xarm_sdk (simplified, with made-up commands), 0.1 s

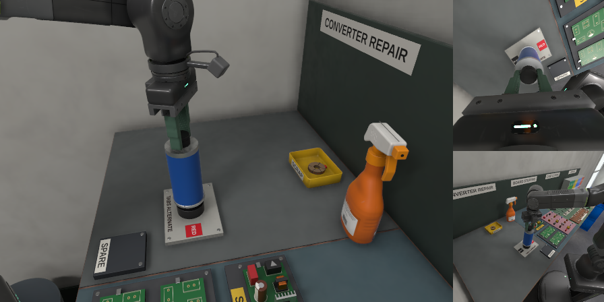R 517 -105 1136, 0 0 -100, -89 -45 0, 34. Base. Camera 212 -501 1434, 61 56 -56, 66 -75 -4
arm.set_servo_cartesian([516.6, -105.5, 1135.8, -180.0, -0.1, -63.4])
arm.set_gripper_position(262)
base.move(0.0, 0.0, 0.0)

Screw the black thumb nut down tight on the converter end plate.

arm.set_servo_cartesian([516.2, -105.5, 1136.2, -180.0, -0.1, -89.4])
arm.set_gripper_position(3)
base.move(-0.2, -0.1, 0.0)
